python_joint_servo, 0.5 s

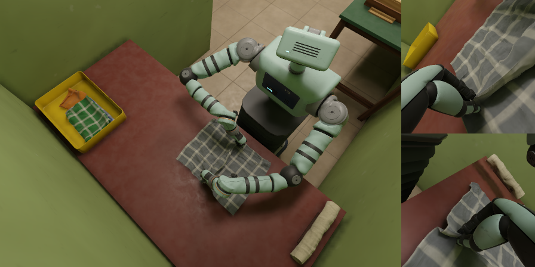R joints 68 45 -71 123 86 -62 12, 344 7 39, 0 0 -100, -7 100 0, 0, tips 11 31 105, 17 41 105, 5 41 106. L joints 70 25 -44 62 107 -83 -26, 590 24 38, 0 0 -100, -7 100 0, 0, tips 12 -29 106, 18 -41 105, 3 -40 106. Torso joints 195. Base. Camera 806 182 1178, -29 -28 -91, -72 69 1
right.servo_j([1.194, 0.778, -1.244, 2.142, 1.508, -1.088, 0.218])
right.gripper.move(0.000)
right.move_thumb(0.011, 0.031, 0.105)
right.move_index(0.017, 0.041, 0.105)
right.move_middle(0.005, 0.041, 0.106)
left.servo_j([1.216, 0.444, -0.760, 1.084, 1.873, -1.455, -0.462])
left.gripper.move(0.000)
left.move_thumb(0.012, -0.029, 0.106)
left.move_index(0.018, -0.041, 0.105)
left.move_middle(0.003, -0.040, 0.106)
torso.move(0.195)
base.move(0.000, 0.000, 0.000)

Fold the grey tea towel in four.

right.servo_j([1.223, 0.789, -1.233, 2.161, 1.540, -1.101, 0.240])
right.move_thumb(0.015, 0.051, 0.097)
right.move_index(0.016, 0.028, 0.099)
right.move_middle(0.004, 0.033, 0.102)
left.servo_j([1.231, 0.458, -0.758, 1.107, 1.889, -1.476, -0.430])
left.gripper.move(0.001)
left.move_thumb(0.015, -0.053, 0.096)
left.move_index(0.016, -0.027, 0.099)
left.move_middle(0.004, -0.033, 0.102)
